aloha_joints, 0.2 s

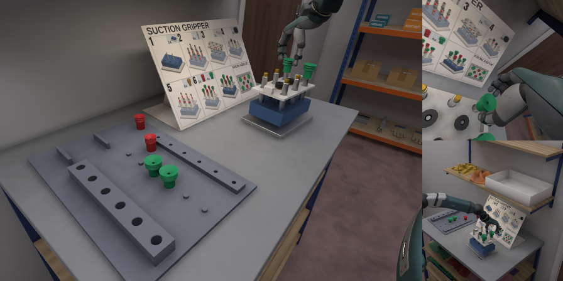R joints 24 14 96 33 0, 591 -225 182, -1 0 -100, 91 -41 -1, 46, tips 15 16 124, 24 77 125, 6 77 125. Torso joints 480. Base. Camera 224 507 365, 57 -62 -54, -71 -70 5
[0.426, 0.253, 1.683, 0.571, -0.006, 0.48, 0.015, 0.016, 0.124, 0.024, 0.077, 0.125, 0.006, 0.077, 0.125, 0.480, 0.000, 0.000, 0.000]

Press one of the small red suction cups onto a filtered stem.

[0.426, 0.247, 1.668, 0.592, -0.006, 0.47, 0.015, 0.017, 0.124, 0.024, 0.077, 0.125, 0.006, 0.077, 0.125, 0.480, 0.000, 0.000, 0.000]
